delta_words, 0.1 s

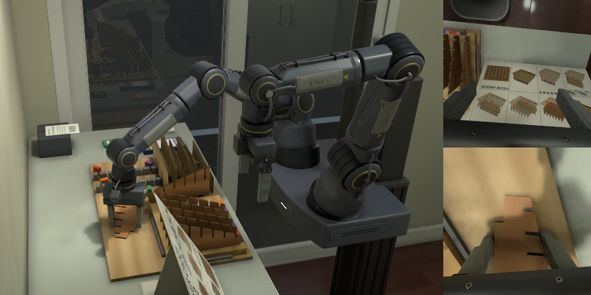R -238 962 1333, 0 100 0, -100 0 1, 65. L 91 641 1052, 0 100 0, 29 0 -96, 110. Base. Camera 987, 2 47 88, 100 -4 0

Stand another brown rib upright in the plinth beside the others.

R up 12 away 1 close 10 L right 0 B500500500
